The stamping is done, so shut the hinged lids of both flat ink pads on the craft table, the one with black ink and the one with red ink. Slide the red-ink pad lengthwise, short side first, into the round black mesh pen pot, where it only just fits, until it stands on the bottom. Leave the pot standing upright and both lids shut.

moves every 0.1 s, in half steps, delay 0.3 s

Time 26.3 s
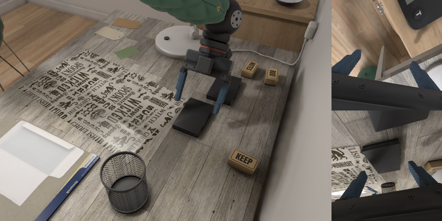C547 R519619363474582449589500454093e431508349 L517596525500600500531500405110e412557596

R498520500498502498500
R496506501
R496498501500500500500
L498496502
R498496500500500500460
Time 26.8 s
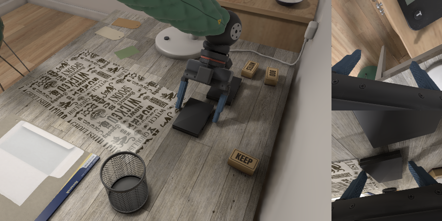C547 R519626363473582449588499452093e433512350 L517597525500600500531500405110e412557596

R498498500500500500460
R498496502500500500460
R498496502500500500460
R498496502500500500490
R496496499500500500490
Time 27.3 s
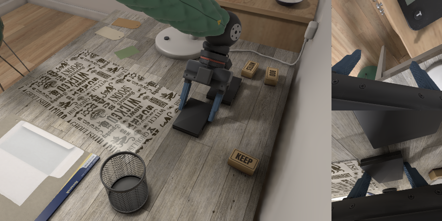C547 R519626363472582449588500452072e434512350 L517597525500600500531500405110e412557596

R496496499500500500490
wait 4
R488454496503506492500
R475416490506512487500
R466408485509518481500
R462426482511522477500 L496494501
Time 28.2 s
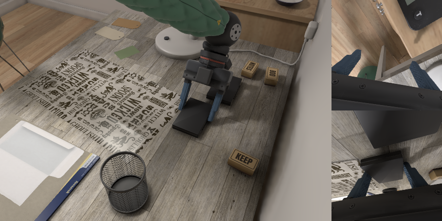C547 R519626363472582449588500452072e433512350 L517597525500600500531500405110e412557596

R464444483511524477500
R466456483511526477500e451496452
R466460483511524477500 L498500502
R464462483509524477500
R464462483510524475500
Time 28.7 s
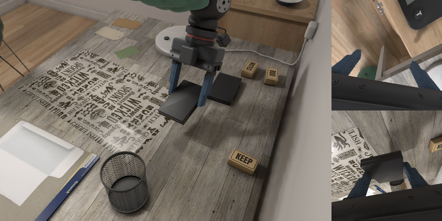C547 R511607359481590461577490438072e415505333 L517596525500600500531500405110e412557596

R464462485512524475500 L498496502
R464462483512524475500
R466464483511524477500
R466464483511524477500e445520460
R468464483512522475500e443500473
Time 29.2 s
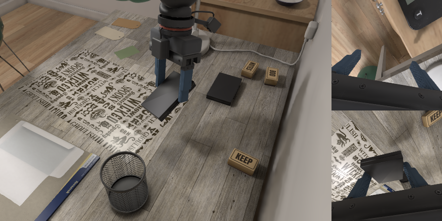C547 R502598354495597474557482420072e394506315 L517596525500600500531500405110e412557596

R464464483512522475500e437478487
R462468480511524477500e439482487
R461472478512524475500
R461478478512524475500
R461482478509524477500
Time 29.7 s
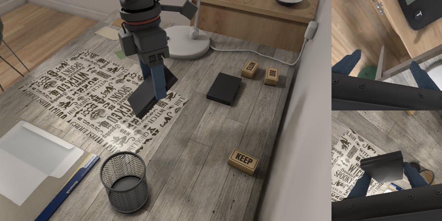C547 R493589349513598485533481408072e373507304 L517597525500600500531500405110e412557596

R459486476509524477500
R457488475511524477500
R455488475512524475500e431512486
R457488475512522475500
R459490476511522477500 L498496500
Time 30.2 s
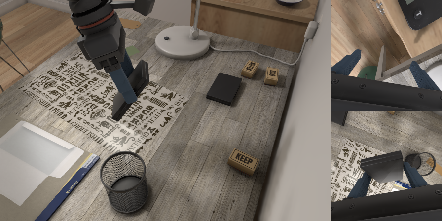C547 R483585342533594490507487401072e350505299 L517597525500600500531500405110e413557596

R466490481509518483500
R477492491506510489500
R490496497503504494500
R496498499
hold
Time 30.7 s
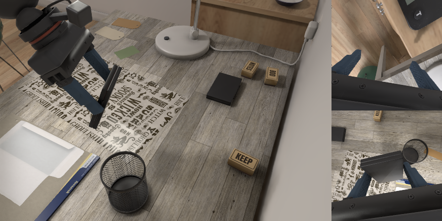C547 R472582336550586491484499401072e329504299 L517596525500600500531500405110e413558595

hold
R496494501
hold
hold
R498494502
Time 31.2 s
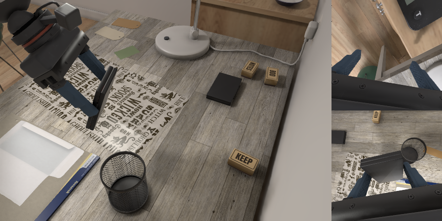C547 R471583335552585491482501402072e326504299 L517597525500600500531500405110e413558595

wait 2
R498496502
hold
R504496486498500500500
R515496464496496497500
R524496447495494495500
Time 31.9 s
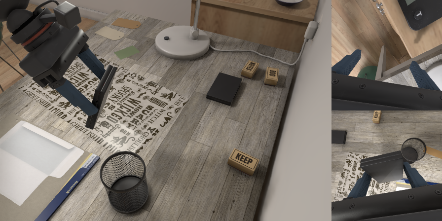C547 R471582335552585491483501402072e326504299 L517596525500600500531500405110e413558595

R527496439495494495500
R527496441495496495500
R524496445495494493500
R524500445495494493500
R527502443495494495500
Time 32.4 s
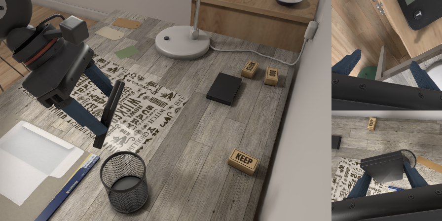C547 R477582323554583491487498401072e327507297 L517596525500600500531500405110e413558595

R525508455495496495500
R515512478497498495500
R507510495499500496500
hold
hold
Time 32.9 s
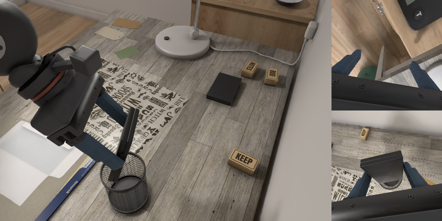C547 R485585309559580490491494401072e329512294 L517597525500600500531500405110e413558595

R496496501
hold
R498496500
R498496502
R497504504
R497512504
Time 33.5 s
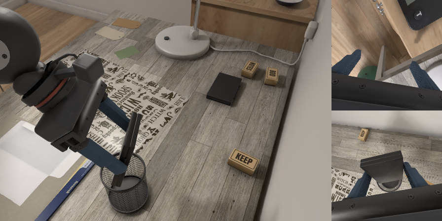C547 R485586309560580490491494401072e330513294 L517596525500600500531500405110e413558595

R499508506
R499500510502500500500
R497498508506502499500
R496498501508502499500
R496498497508502499500
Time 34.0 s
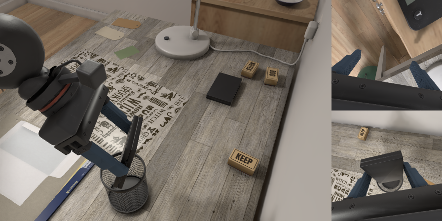C547 R486588310560580490491494401072e331513294 L517597525500600500531500405110e413558595

R498498498506502499500
R500498498502502498500
R502496498
R502500500
R500506500
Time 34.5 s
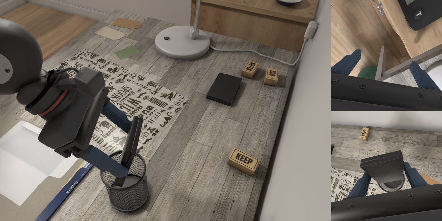C547 R486589310560580494489501401072e330515293 L517596525500600500531500405110e413558595

R496508499
R496512501500500498500
R494512501499500494500
R490512501500500488500
R488510502500500484500
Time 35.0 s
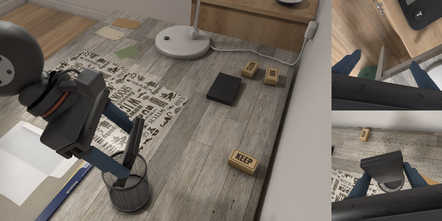C547 R486589310561579494489501401072e330515293 L517596525500600500531500405110e413558595

R488508502498500484500
R488506502496500483500
R488504502499500482500
R488504502498500484500
R488506502498500486500
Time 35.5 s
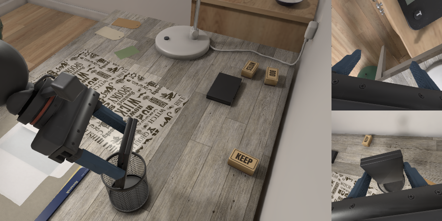C547 R484590310572569492489501401072e325515293 L517596525500600500531500405110e413558595

R490510502498500490500e498530488
R493516503499498496500e510524489
R495520503e516520490
R497520504498500502500e519514493
R497514504
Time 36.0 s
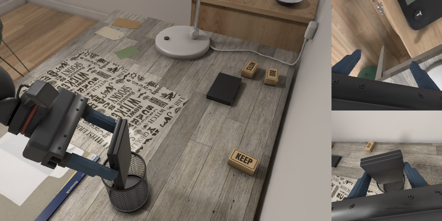C547 R482591310582557492489501401072e318522291 L517596525500600500531500405110e413558595

hold
hold
R497500504
R498498502500500502516
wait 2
R495496503
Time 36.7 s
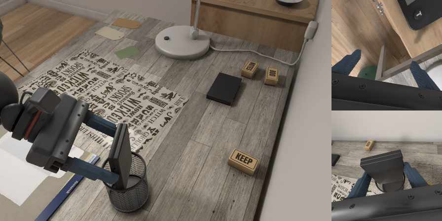C547 R482594310582556491489500401072e318525290 L517596525500600500531500405110e413558595

R496490501500500502500
R500472500502500512500e525478506
R504450501502500525500e535462511
R504440501502500531500e542458514
R504438503503500533500
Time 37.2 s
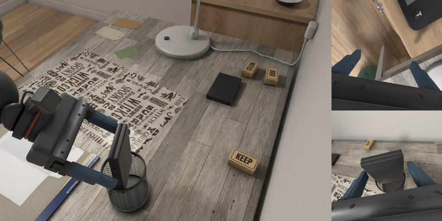C547 R482594310581558491489500401088e318523290 L517596525500600500531500405110e413558595

R504444503503500533500
R504456503503500533500
R502474502505500533500
R500488502505500533460
R498498502503500533460
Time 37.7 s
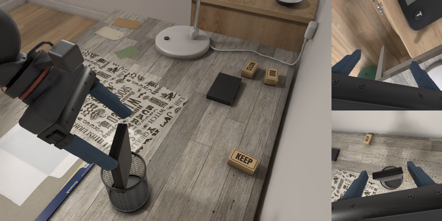C547 R484579310562578493489499401088e325513294 L517597525500600500531500405110e413558595

R498502502501500533460
R498502502503500533470
R498500500503502533500
R498500500502500529500
R498500502502500525500
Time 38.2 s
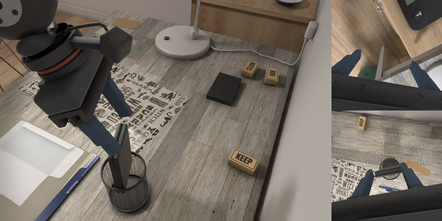C547 R484577310535594496490500401050e339514294 L517596525500600500531500405110e413558595

R498500502502500516500
R498500502
hold
R496496501
hold
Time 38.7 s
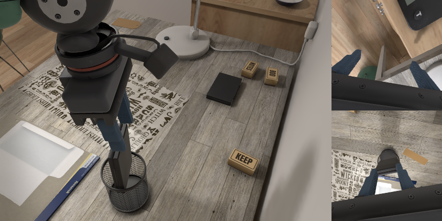C547 R484579310510599499490500401042e352515294 L517597525500600500531500405110e413558596

L498498500
hold
hold
hold
hold
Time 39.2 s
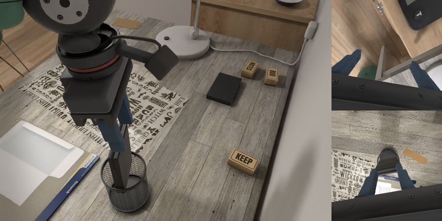C547 R484579310510599499490500401042e352515294 L517597525500600500531500405110e413558596

R498498500
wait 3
R497502504
R497508504
R498510502e518506501
R496508499
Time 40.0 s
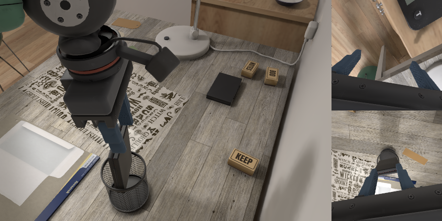C547 R484579310510599499490500401042e352515294 L517596525500600500531500405110e413558595

R496508501
R498508502
R498512502
R498516500
R496520499
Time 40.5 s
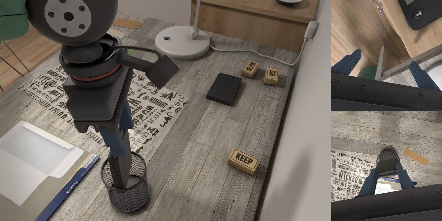C547 R484582310510599498490499401042e352515295 L517596525500600500531500405110e413558595

R496524499
R496528499
R498532500
R498536500
R498542500
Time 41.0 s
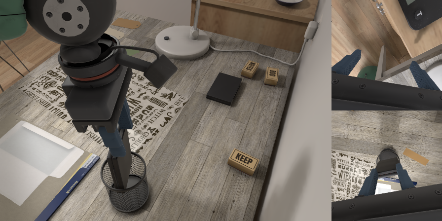C547 R484582310511599498490499401042e352515295 L517596525500600500531500405110e413558595

R498544500
R498548500
R500542500
R500540500 L498496502
hold
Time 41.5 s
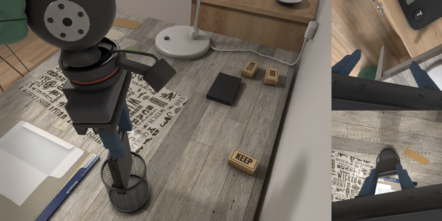C547 R484584310511599498490499401042e353516294 L517597525500600500531500405110e413558594

R498538500
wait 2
R500540500
R502542498
R500546498
R500548500
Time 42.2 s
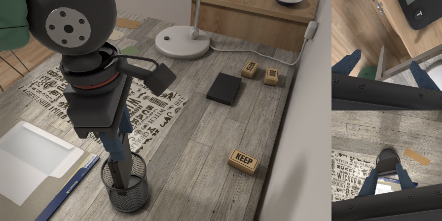C547 R484584310511599499490500401042e353516294 L517597525500600500531500405110e413558594

R500550500
R500552498
R500548498
R498542500
R498544500
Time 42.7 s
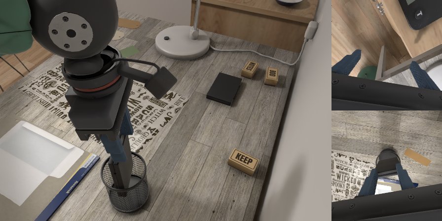C547 R484586310510599499490500401042e353517294 L517597525500600500531500405110e413558594

R500548500
R500550500
R500552500
R500554500
R500548498
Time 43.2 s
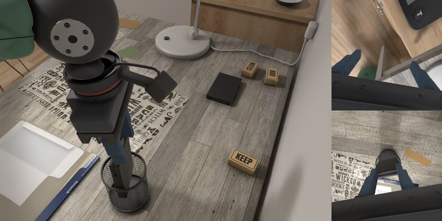C547 R484587310511599499490500401042e353518294 L517596525500600500531500405110e413558594

R500540500
R500542500
R500544500
R500546500
R500550500
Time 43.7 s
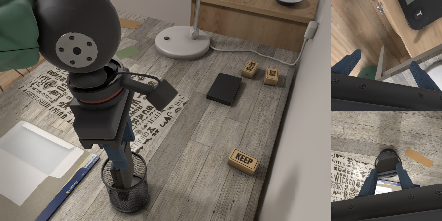C547 R484590310510599499490500401042e354518293 L517596525500600500531500405110e413558594

R500552500
R500552500
R500544500
R500542500
R500546500
R500548500
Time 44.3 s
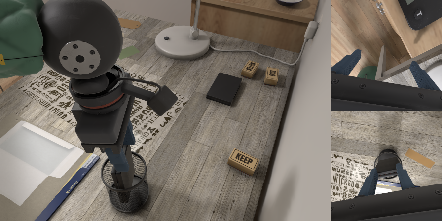C547 R484592310510599499490500401042e354519293 L517597525500600500531500405110e413558594

R500550500
R500552500
R500550500
R500546500
R500544500
